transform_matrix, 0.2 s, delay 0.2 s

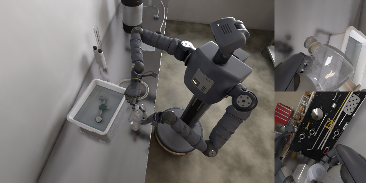R 525 -112 1161, 28 42 -86, 73 49 48, 20, tips 16 22 124, 15 71 125, 7 44 64, -10 41 57, -22 40 52. L 516 -117 1065, 20 -98 -8, -49 -17 86, 73, tips 14 -3 124, 21 -90 125, 4 -92 125, -13 -93 122, -27 -90 109. Camera 762 238 1945, -32 -45 -83, -82 57 1
right matrix: -0.626 0.727 0.280 0.525 0.761 0.493 0.422 -0.112 0.169 0.477 -0.862 1.161; gripper: 0.020; thumb: 0.016 0.022 0.124; index: 0.015 0.071 0.125; middle: 0.007 0.044 0.064; ring: -0.010 0.041 0.057; little: -0.022 0.040 0.052
left matrix: 0.849 -0.488 0.203 0.516 0.135 -0.171 -0.976 -0.117 0.511 0.856 -0.079 1.065; gripper: 0.073; thumb: 0.014 -0.003 0.124; index: 0.021 -0.090 0.125; middle: 0.004 -0.092 0.125; ring: -0.013 -0.093 0.122; little: -0.027 -0.090 0.109

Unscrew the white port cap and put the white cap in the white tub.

right matrix: -0.834 0.476 0.278 0.526 0.552 0.716 0.428 -0.113 0.004 0.511 -0.860 1.161; gripper: 0.006; thumb: 0.016 0.042 0.119; index: 0.017 0.050 0.120; middle: 0.007 0.045 0.063; ring: -0.010 0.042 0.056; little: -0.022 0.041 0.051
left matrix: 0.870 -0.475 0.136 0.513 0.067 -0.160 -0.985 -0.114 0.489 0.865 -0.107 1.066; gripper: 0.058; thumb: 0.016 -0.036 0.122; index: 0.020 -0.072 0.124; middle: 0.004 -0.081 0.124; ring: -0.013 -0.087 0.122; little: -0.027 -0.089 0.110
